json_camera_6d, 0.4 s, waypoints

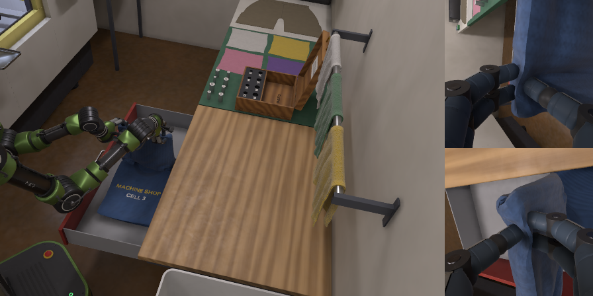R -255 -54 1645, 15 34 93, -26 92 -29, 2, tips 0 -4 143, 12 15 146, -12 16 145. L -429 -90 1670, 40 -21 89, -17 94 30, 3, tips 0 12 142, 12 -8 146, -12 -7 146. Base. Camera 2128, 9 -70 -71
{"right": {"position": [-0.255, -0.054, 1.645], "rotation": [0.955, 0.195, -0.224, -0.257, 0.920, -0.295], "gripper": 0.002, "thumb": [0.000, -0.004, 0.143], "index": [0.012, 0.015, 0.146], "middle": [-0.012, 0.016, 0.145]}, "left": {"position": [-0.429, -0.090, 1.670], "rotation": [0.900, 0.271, -0.342, -0.171, 0.940, 0.296], "gripper": 0.003, "thumb": [0.000, 0.012, 0.142], "index": [0.012, -0.008, 0.146], "middle": [-0.012, -0.007, 0.146]}, "base": [0.000, 0.000, 0.000]}

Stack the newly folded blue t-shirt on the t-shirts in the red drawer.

{"right": {"position": [-0.290, 0.102, 1.639], "rotation": [0.936, 0.141, -0.323, -0.252, 0.908, -0.334], "gripper": 0.000, "thumb": [0.000, 0.014, 0.132], "index": [0.012, -0.002, 0.139], "middle": [-0.012, -0.001, 0.139]}, "left": {"position": [-0.463, 0.062, 1.662], "rotation": [0.909, 0.223, -0.352, -0.197, 0.974, 0.110], "gripper": 0.000, "thumb": [0.000, -0.006, 0.133], "index": [0.012, 0.011, 0.137], "middle": [-0.012, 0.009, 0.137]}, "base": [0.000, 0.000, 0.000]}
